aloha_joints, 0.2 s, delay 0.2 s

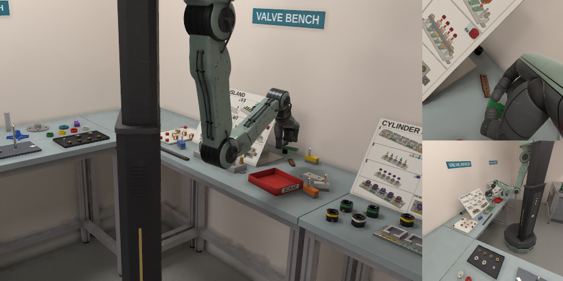R joints -42 3 114 5 -79 -8, 431 365 99, 2 0 -100, 63 77 1, 3, tips 23 39 128, 24 70 130, 8 54 76, -13 52 68. Torso joints 697. Base. Camera -63 -1244 666, 12 94 -31, 99 -12 3
[-0.734, 0.058, 1.983, 0.083, -1.387, -0.142, 0.03, 0.023, 0.039, 0.128, 0.024, 0.070, 0.130, 0.008, 0.054, 0.076, -0.013, 0.052, 0.068, 0.697, 0.000, 0.000, 0.000]

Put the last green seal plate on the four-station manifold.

[-0.764, -0.019, 2.086, 0.244, -1.460, -0.369, 0.00, 0.023, 0.046, 0.126, 0.025, 0.063, 0.127, 0.008, 0.053, 0.076, -0.013, 0.052, 0.068, 0.697, 0.000, 0.000, 0.000]
